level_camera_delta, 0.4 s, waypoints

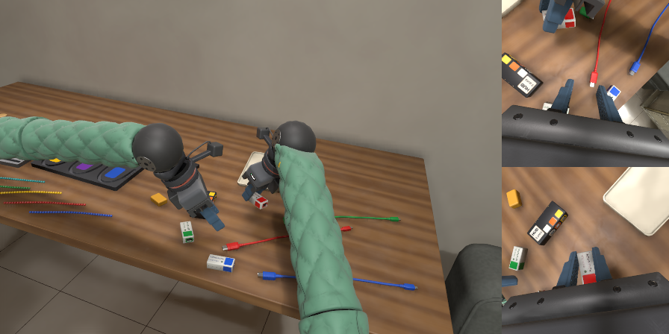R 30 501 714, -36 87 35, 75 4 66, 24. L -51 486 597, 48 87 16, 31 0 -95, 40. Camera 564, 3 51 86, 100 -5 0

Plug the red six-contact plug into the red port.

R505453514466525534476 L534526488500500500500
